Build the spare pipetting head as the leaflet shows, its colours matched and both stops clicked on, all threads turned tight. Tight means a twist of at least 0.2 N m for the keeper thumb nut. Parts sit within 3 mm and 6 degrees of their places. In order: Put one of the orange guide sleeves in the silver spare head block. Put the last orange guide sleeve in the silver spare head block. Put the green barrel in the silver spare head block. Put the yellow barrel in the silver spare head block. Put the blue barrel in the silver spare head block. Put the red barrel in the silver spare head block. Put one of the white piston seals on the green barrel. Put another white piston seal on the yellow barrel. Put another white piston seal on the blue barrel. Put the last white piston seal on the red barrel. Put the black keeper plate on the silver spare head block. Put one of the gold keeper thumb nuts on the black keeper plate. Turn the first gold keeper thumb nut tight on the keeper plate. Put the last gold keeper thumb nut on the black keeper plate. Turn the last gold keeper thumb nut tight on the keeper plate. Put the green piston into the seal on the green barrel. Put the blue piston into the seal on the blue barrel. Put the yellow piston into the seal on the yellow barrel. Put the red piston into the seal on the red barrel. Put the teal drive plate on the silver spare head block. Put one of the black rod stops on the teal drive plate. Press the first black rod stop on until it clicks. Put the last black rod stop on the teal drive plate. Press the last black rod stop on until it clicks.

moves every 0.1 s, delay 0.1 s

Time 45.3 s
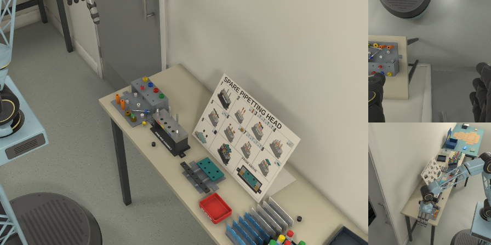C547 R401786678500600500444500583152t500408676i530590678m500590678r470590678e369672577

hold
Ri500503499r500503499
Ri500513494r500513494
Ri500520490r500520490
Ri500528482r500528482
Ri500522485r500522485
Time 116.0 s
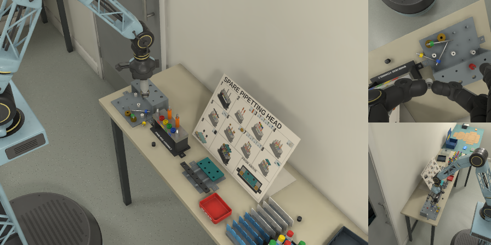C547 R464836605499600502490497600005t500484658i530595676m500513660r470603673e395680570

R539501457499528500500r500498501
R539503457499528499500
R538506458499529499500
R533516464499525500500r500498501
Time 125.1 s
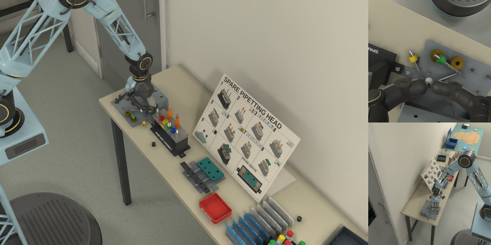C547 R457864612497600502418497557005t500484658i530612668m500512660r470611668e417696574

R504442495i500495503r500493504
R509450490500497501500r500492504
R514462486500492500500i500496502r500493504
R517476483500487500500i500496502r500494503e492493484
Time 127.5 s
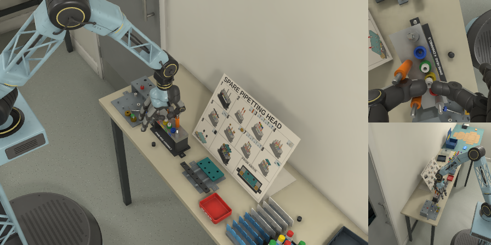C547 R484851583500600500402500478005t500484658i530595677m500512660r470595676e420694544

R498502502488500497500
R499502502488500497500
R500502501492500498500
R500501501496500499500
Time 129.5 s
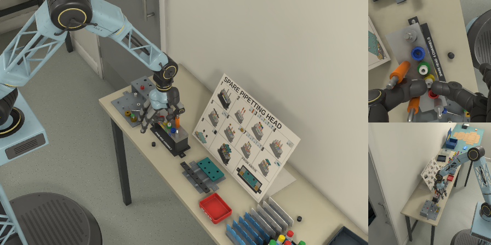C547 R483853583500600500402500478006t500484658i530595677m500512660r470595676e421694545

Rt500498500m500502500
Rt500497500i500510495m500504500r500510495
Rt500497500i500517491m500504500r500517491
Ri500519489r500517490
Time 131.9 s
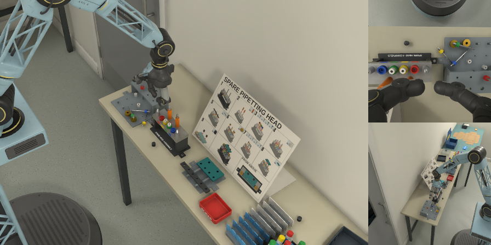C547 R474835596490599502453493588014t500480658i530625657m500517660r470624658e407685560

R491500512499534503500
R492500512499534503500
R492500511499534503500
R491500512499534503500
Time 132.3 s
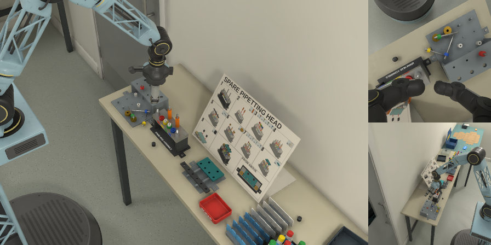C547 R471835601489599506500494600014t500480658i530625657m500517660r470624658e405685564

R491500512499534503500
R491500511500534502500
R491500511501534501500
R491500511502534500500
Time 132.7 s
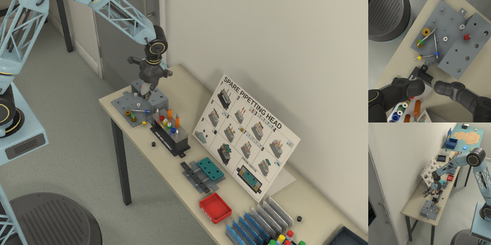C547 R468836606489599510546496589014t500480658i530625657m500517660r470624658e402684569

R491500511503534499500
R491500512503534499500
R491499511503535499500
R491499512503534499500
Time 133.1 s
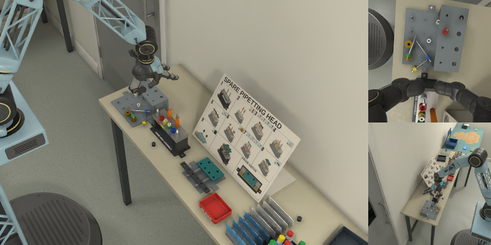C547 R465836610497598517582493557014t500480658i530625657m500517660r470624658e396681571

R490500512503534499500
R490500512503534499500
R490500512503534499500
R491500512502534499500
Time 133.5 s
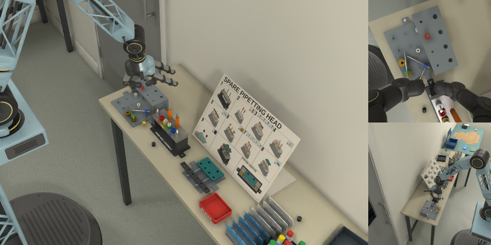C547 R461836615507598520599490512014t500480658i530625657m500517660r470624658e389678574

R490500512502534499500
R491500512502532499500
R492500511503529500500
R493500510502527500500
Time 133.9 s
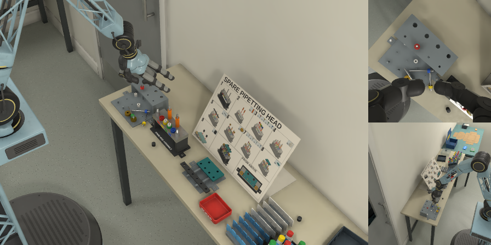C547 R458836620517597517594489466014t500480658i530625657m500517660r470624658e381677581

R494501509502527499500
R493502509502527499500e483502520
R494503508502527499500e486502517
R495503507502527499500e487504518
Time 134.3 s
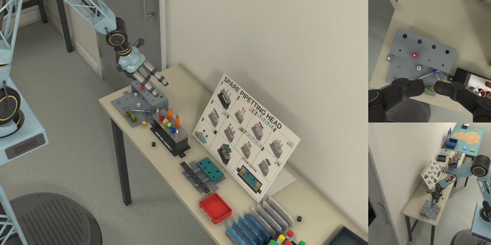C547 R455836623524596513574491434014t500480658i530625657m500517660r470624658e374677589

R495510509501524499500e490507523
R493522510501519500500e499513530
R495537508501513500500e512519533
R497549505e528524529
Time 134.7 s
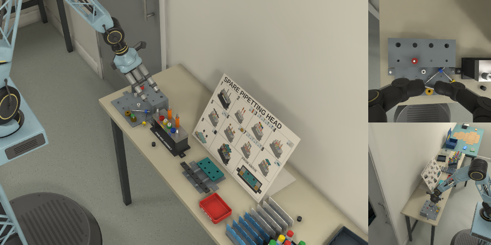C547 R453842627527596507551492414014t500480658i530625657m500517660r470624658e371680597

R499555501e541527522
R500555499e546528516
R500543499e539523509
R499523500e523513503
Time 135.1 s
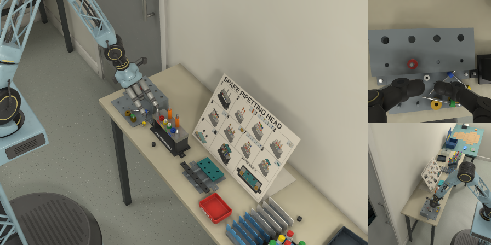C547 R453863627528596506548491413014t500480658i530625657m500517660r470623658e385691608

Re508503498
hold
hold
R501508500
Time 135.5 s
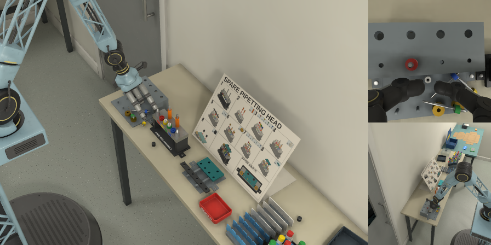C547 R453866628528596506548492413014t500480658i530625657m500517660r470623658e390694609

R500515499
R500514499
hold
R500500500
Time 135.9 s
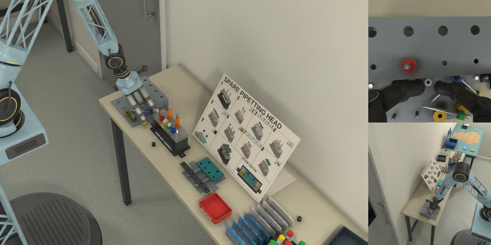C547 R453871628528596506548492413014t500480658i530625657m500517660r470623658e394697609

hold
hold
hold
R500504500
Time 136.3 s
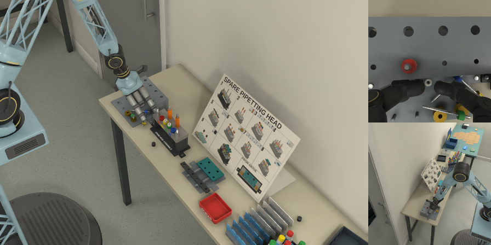C547 R453871628528596506548492413014t500480658i530625657m500517660r470623658e394697609

R501509500500501499500
R501512500
R500510500
R500506500
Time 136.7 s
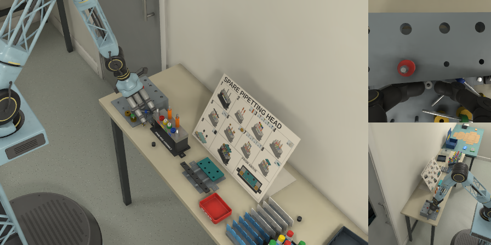C547 R453874628529596506547491412014t500480658i530625657m500517660r470623658e396699610

hold
hold
hold
Rt500504500m500496500r500501499
Rt500505500m500495500
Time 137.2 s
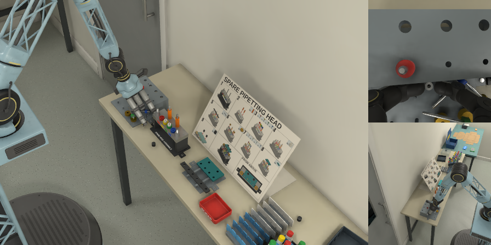C547 R453875628529596506548491412014t500480658i530625657m500517660r470623658e398700611

Rt500505500m500495500
Rt500501500m500498500
Rt500500499i500499501m500497498
Rt500502498i500494505m500494496r500499501
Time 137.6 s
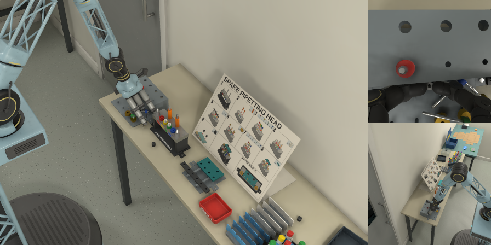C547 R453875628529596506548491412008t500483659i530625657m500514661r470623659e398700611

R500498500i500493506r500496503
R500494500t500503498i500492506m500495498r500495504
R500487500i500492506r500494504
R500478499i500492506r500492506
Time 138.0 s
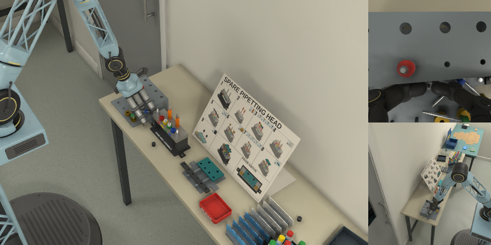C547 R453874628529596506547491412006t500483658i530617663m500512660r470618662e397699610

R499466500t500502499i500492505m500497499r500492506
R500454500i500492505r500492505
R501446499r500495503e455471485
R503444495t500503499i500496503m500496498r500497502
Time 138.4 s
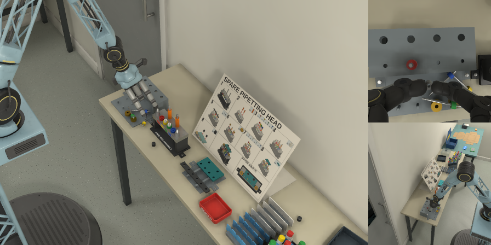C547 R453859628529596507548492412006t500484658i530608669m500513660r470609669e386691608

R508450487499498500500t500503498i500495503m500495497r500494503
R514460480499495501500t500504498i500493504r500493504
R519473475500491501500i500493503m500494497r500493504
R520483474500488501500i500493503m500493496r500493504e515489465
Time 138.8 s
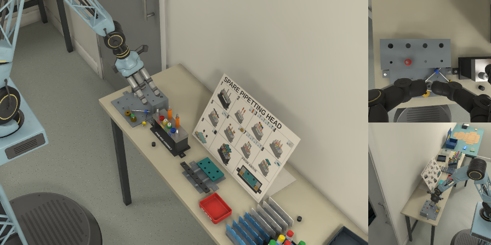C547 R457841622528596507552492415006t500484658i530602673m500513660r470603672e374681597

R518490476501486501500e516493469
R517494477501485501500t500505497i500497502m500492496e517496474
R519496474501486501500r500498501e518499475
R520497472501486501500e519500478
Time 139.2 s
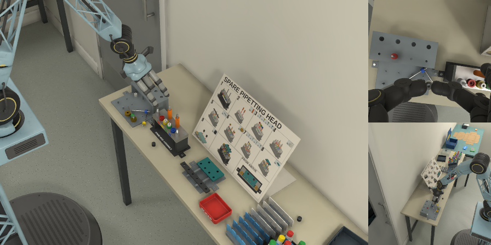C547 R464837612525596514567493426006t500484658i530596676m500512660r470597676e380678584

R522498469501485502500e520502481
R525499466501484502500e522504486
R528500462501483502500e523507491
R529500461501482501500e525509489
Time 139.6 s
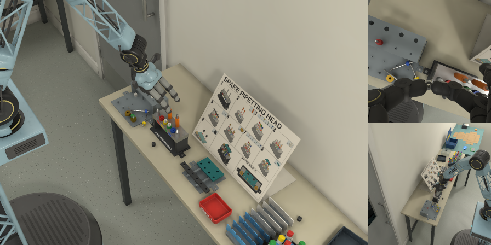C547 R473836600519596520581496442006t500484658i530595676m500512660r470597676e387678577

R529501460501481501500e528510484
R530501458501481501500
R528504461501481501500
R525509466501481501500
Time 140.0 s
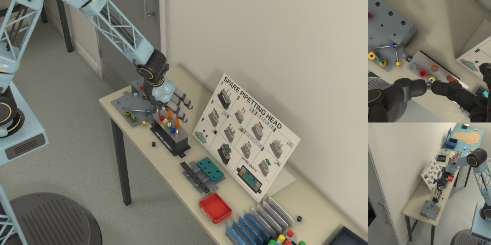C547 R484836583511596525594498465006t500484658i530595676m500512660r470597676e398682571

R520520473500485501500
R516532478500491501500e536521485
R509534487
R504527493
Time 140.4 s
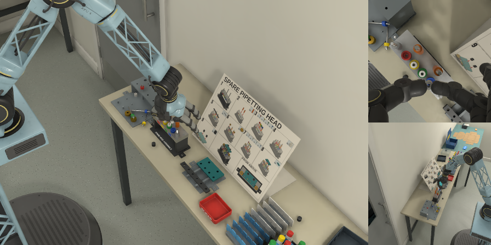C547 R491846573505596527598500483006t500484658i530595676m500512660r470597676e412689564

R500515499
Rt500504498i500499500m500494498r500499500
Rt500503498i500502499m500497499r500500499
Ri500506497r500505497
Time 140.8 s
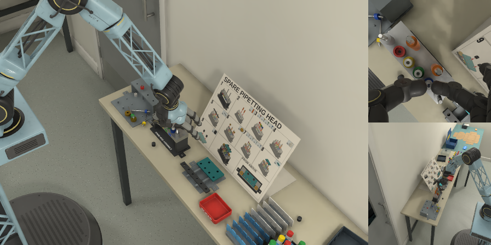C547 R492851572505596527598500483006t500484658i530594676m500512660r470596676e418693562

R500500500i500509496r500508496
R500500500498500499500i500508496r500508496
R499500500493499498500i500506496r500506497
R498500501489499497500
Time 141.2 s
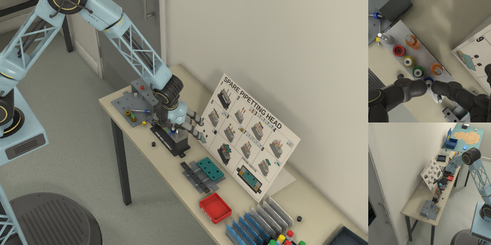C547 R492851572506596526598499482006t500484658i530603672m500513660r470603672e418693562

R499501503487499498500i500503498r500503498
R500501502488500500500i500501500m500496498r500501500
R501502501492500501500t500504498i500498502m500495497r500498501
R500502501i500494504m500494497r500494503
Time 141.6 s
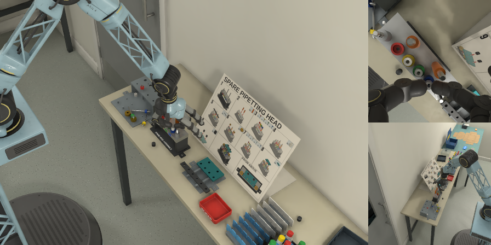C547 R491852572507599510599495484006t500484658i530606670m500513660r470606670e414693574

R500502501i500493504
R500501503501500499500t500503499i500497502m500496498r500495502
R500501502506500499500t500502499i500501499r500501500
R499501498510500499500i500504497r500504498
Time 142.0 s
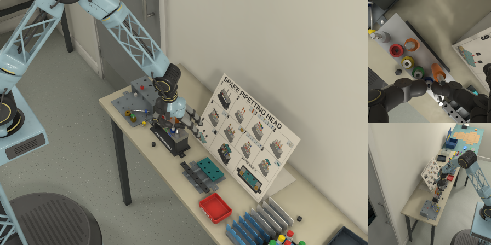C547 R491852573507599510599494484006t500484658i530601674m500513660r470600674e414694576

R500501494513500498500i500504497r500505497
R500501496512500498500t500503498r500503498
Rt500504498i500499500m500495497r500499500
R500500499i500495503m500494497r500496503
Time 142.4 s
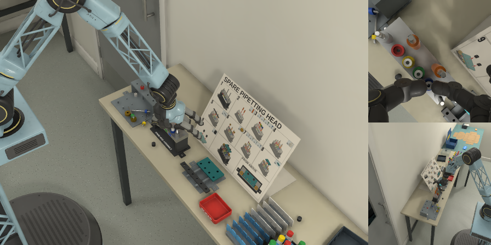C547 R491853572509596525598495483006t500484658i530604671m500513660r470604671e417693563

Ri500493504m500493497r500494504
Rt500505497m500493496r500493504
Ri500495502
Rm500492496
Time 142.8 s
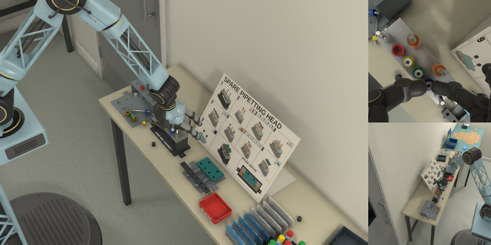C547 R491853572509596525598495483006t500484658i530598675m500513660r470598675e417693561

Ri500497501r500498501
R500499500
R500496500
R500494500
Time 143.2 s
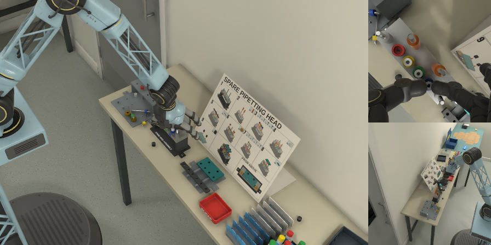C547 R491852572509596525598495483006t500484658i530595676m500513660r470596676e417692561

R500495500t500504498m500494497r500499500
Rt500502499i500502499m500496498r500501499
Ri500506497r500506497
Ri500509496r500509496
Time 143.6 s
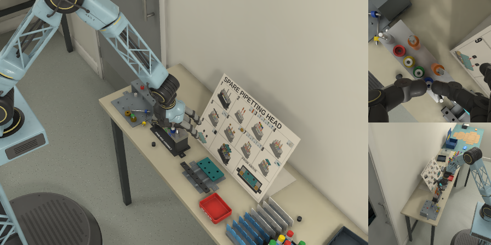C547 R491851572509596526598495483006t500484658i530595675m500513660r470595676e416692561

Ri500509496r500509496
R500500500501500501500i500506497r500506497
R500501499503500502500
R500502500500500502500i500502499r500502498
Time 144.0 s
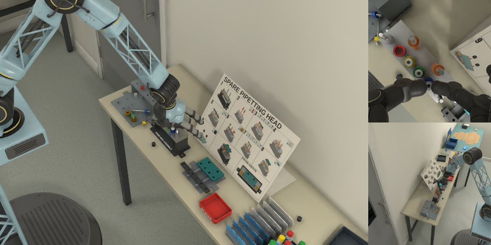C547 R491851572509596526598496483006t500484658i530605671m500513660r470605672e416692561

R500503500494500502500
R500502503493500501500r500502499
Rr500501499
R501501500499500500500
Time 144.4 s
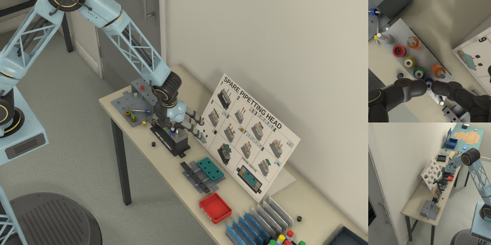C547 R491852573507597521599497483006t500484658i530607670m500513660r470607670e417693565

R500501502
R500502503503500500500r500501500
R499501500508500499500
R500501495511500498500
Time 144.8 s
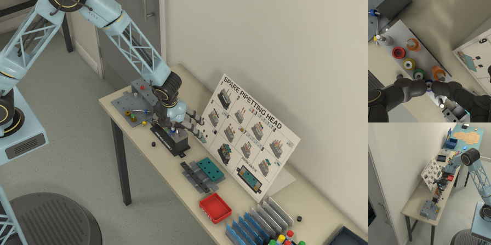C547 R491852573507597523599497483006t500484658i530607670m500513660r470607670e417693565

R500501495512500498500t500503498i500499500r500498501
R499501498510500499500t500504498i500497502m500495497r500497502
Ri500495503m500494497r500495503
Ri500493504r500494503
